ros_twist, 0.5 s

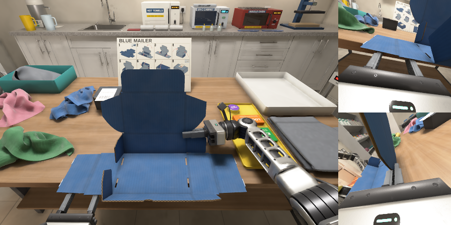R 538 -57 872, -3 99 -10, 94 0 -33, 3. L 382 253 788, 100 0 0, 0 -100 -1, 62. Base. Camera 127 0 1270, 80 0 -59, 0 -100 0

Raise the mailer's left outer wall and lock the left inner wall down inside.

right_twist: {linear: {x: -0.013, y: -0.001, z: 0.002}, angular: {x: 0.00, y: -0.19, z: -0.01}}
right_gripper: {position: 0.000}
left_twist: {linear: {x: 0.001, y: -0.016, z: 0.093}, angular: {x: 1.09, y: 0.01, z: 0.01}}
left_gripper: {position: 0.062}
cmd_vel: {linear: {x: 0.000, y: 0.000}, angular: {z: 0.000}}
